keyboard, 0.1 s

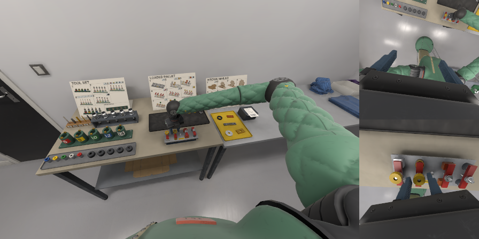R -31 648 526, 0 100 0, 89 0 45, 40. L -319 -129 225, 0 100 0, 98 0 17, 110. Base. Head -10 45. Camera 741, 0 71 70, 100 0 0

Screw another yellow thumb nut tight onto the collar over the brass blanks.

R> d1 q12
